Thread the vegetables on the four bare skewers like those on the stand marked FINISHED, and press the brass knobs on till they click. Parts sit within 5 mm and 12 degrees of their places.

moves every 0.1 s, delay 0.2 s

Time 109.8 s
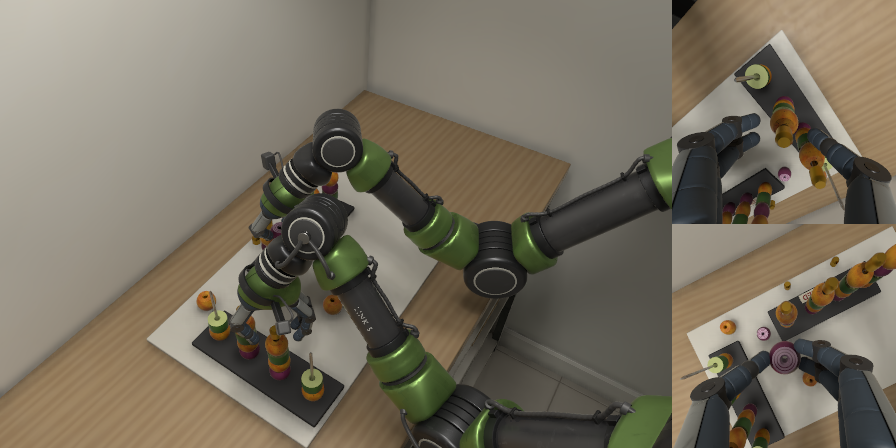C545 R472674424480594528582500557026t500478645i512519646m488522647e564675408 L472682378499600500403500475051t500535645i512466646m488466647e539681336

R514497444 L462483457500507500500t500497500i500502500m500503500
R515498442 L460493454500507500500t500499500i500501500m500501500
R515498443 L458499454500507500500t500501500
R515498443 L459502454500507500500t500501500
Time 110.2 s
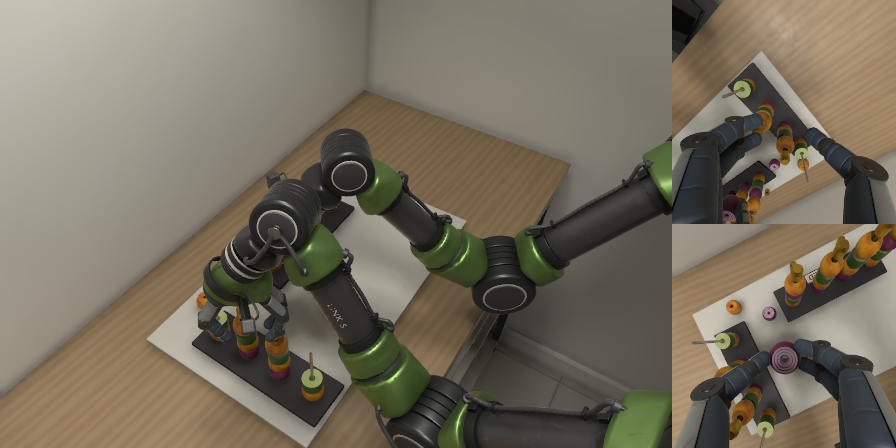C545 R476673409480594528582500557026t500478645i512519646m488522647e566678400 L463670367500600500402500481046t500532645i512469647m488469646e529675335

R515498444 L459503454500507500500m500499500
R515498443 L461503456500507501500
R515498444 L469507465500505501500
R515500446 L480511477500504501500
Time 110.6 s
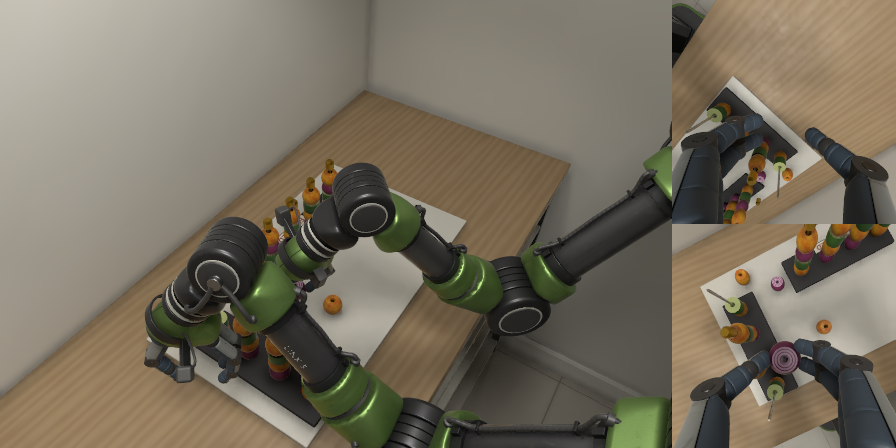C545 R481673390480594528582500557026t500478645i512519646m488522647e569679391 L448670351501600500401501489045t500532645i512469647m488470646e522674326

R512506458 L491511489
R509511473
R505510488
hold
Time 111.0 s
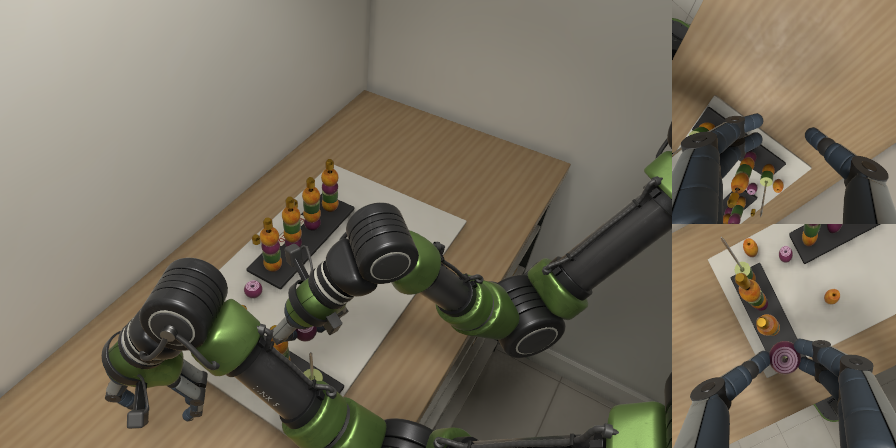C545 R486673371480594529582500557026t500478645i512519646m488522647e572680382 L440673341500600500400500495046t500532645i512469647m488469646e519674320

hold
hold
hold
hold
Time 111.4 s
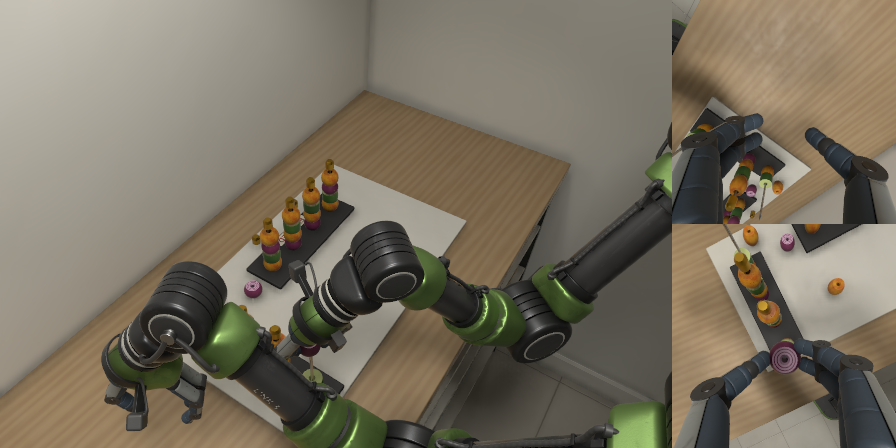C545 R487676368481594528582500557026t500478645i512519646m488522647e573681381 L439674341500600500400500495046t500532645i512469647m488469646e519674319

hold
R502499501 L502499501
R503499501
L502499501
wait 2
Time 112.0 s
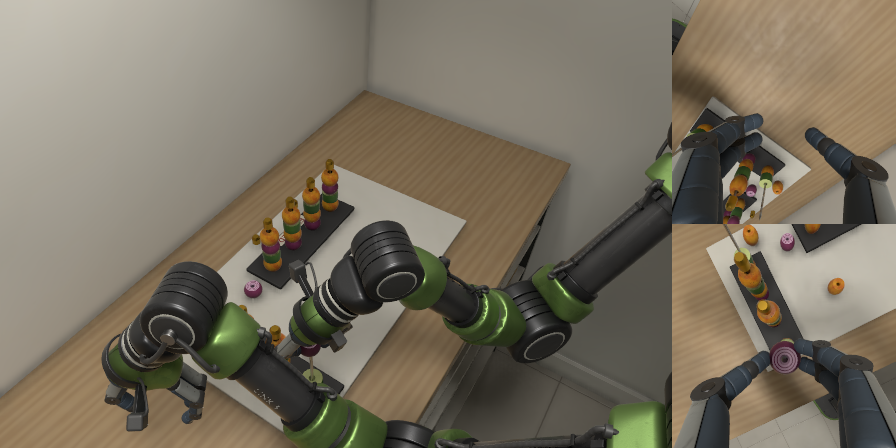C545 R487676368481594528582500557026t500478645i512519646m488522647e573681381 L439674341500600500400500495046t500532645i512469647m488469646e519674319

R502503501
R502508501
R502518501
R502529501
R502540501t500507498i500497500m500490496
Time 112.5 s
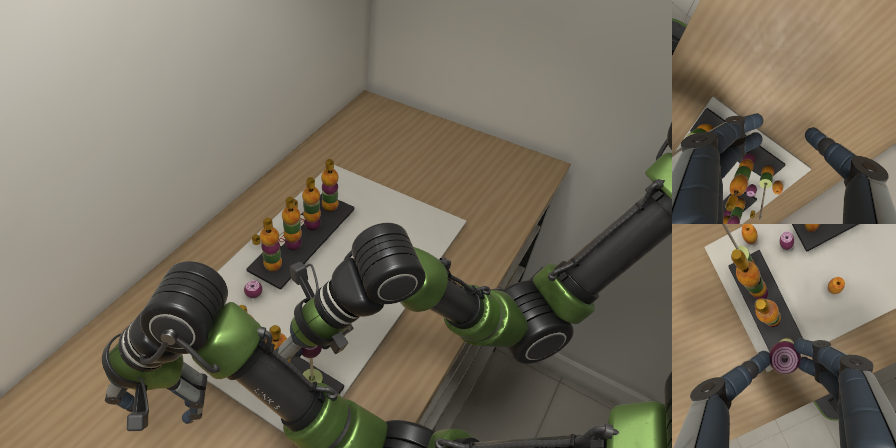C545 R487677368481594528582500557026t500478645i512519646m488522647e574682382 L440674341500600500400500495046t500532645i512469647m488469646e519674320

R502545500
R502540500
R501532500t500506499m500493498
R501519500t500502500i500499500m500498500
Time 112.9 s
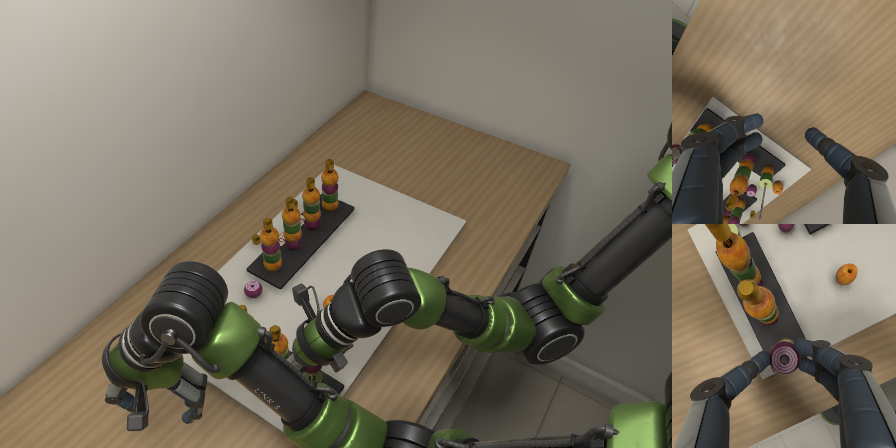C545 R487691368481594528582500557026t500478645i512519647m488522646e580686383 L440674341500600500400500495046t500532645i512469647m488469646e519674320

R501510500t500499500i500501500m500501500
R501501501t500498500i500503500m500502500
R502494501t500497500i500504500m500503500
R502481501t500496500i500505500m500504500
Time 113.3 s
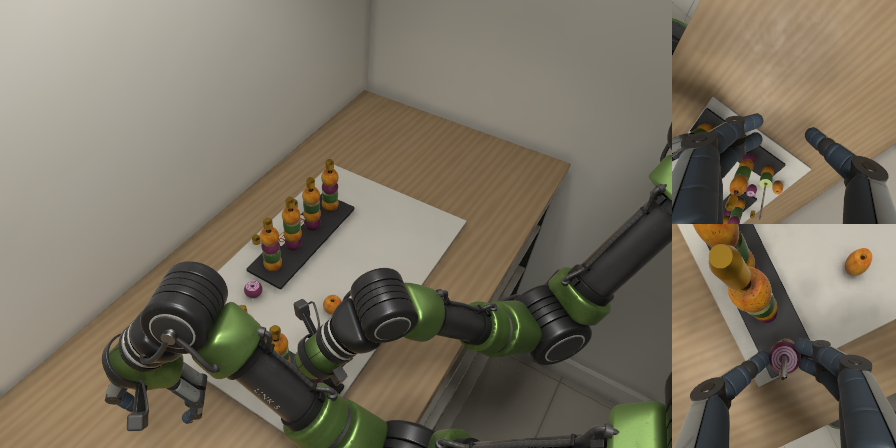C545 R487697368481594528582500557027t500477646i512520647m488523647e584688385 L440674341500600500400500495046t500532645i512469647m488469646e519674319

R503467502t500494500i500509500m500507500 L502499503
R506454507m500505500 L505498515500502500500
R511449515500499500500t500496500 L508498530500505500500
R518453527 L512497548500508500500
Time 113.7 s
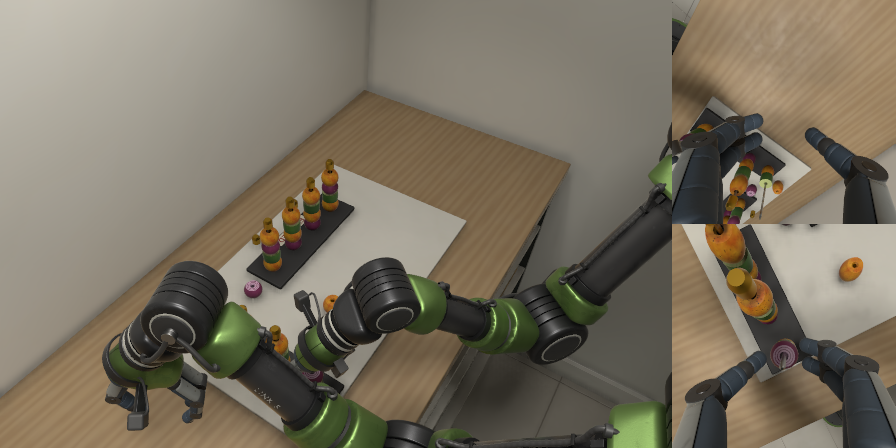C545 R487691368480594528582500557039t500471646i512527647m488528647e582687384 L440674341500600500400500495046t500532645i512469647m488469646e519674320

R525462538500498500500t500498500i500502500m500502500 L514497561500510500500
R531475546500498500500 L516497568500511500500
R534485551500497500500m500501500 L517498570500512500500
R535492552500497499500 L517497570500512501500
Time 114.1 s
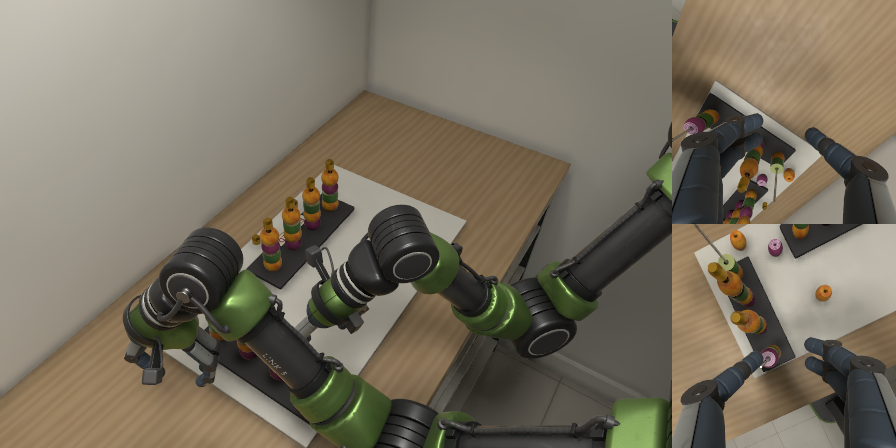C545 R493676378480594528581500559045t500468646i512531647m488531647e578685386 L443673358500600500400500504046t500532645i512469647m488469646e520672326

R535495552500497499500 L516498570500512501500
R536496552 L516502570501512500500
R536497552500498500500 L516508569501512500500
R535497552501497500500 L515518565501511500500
